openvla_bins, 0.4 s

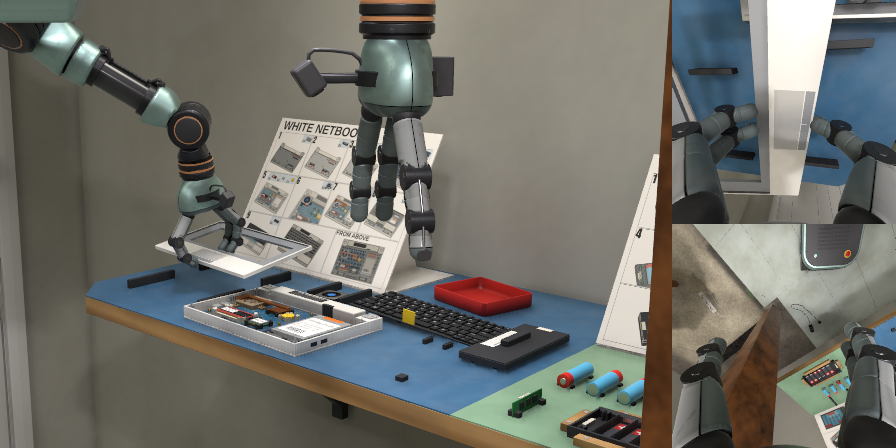R 47 -2 811, 0 98 20, -21 -20 96, 126, tips 0 -75 146, 12 74 147, -12 74 147. L -217 57 1713, 10 94 33, -73 30 -61, 52, tips 0 35 136, 12 -34 137, -12 -34 137. Base. Camera 467, 0 -98 -20

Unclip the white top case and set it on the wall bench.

128 128 128 128 128 128 255 128 128 128 128 128 128 128 128 128 112 140 168 104 117 149 75 128 128 128 128 128 128 128 128 128 128 128 128
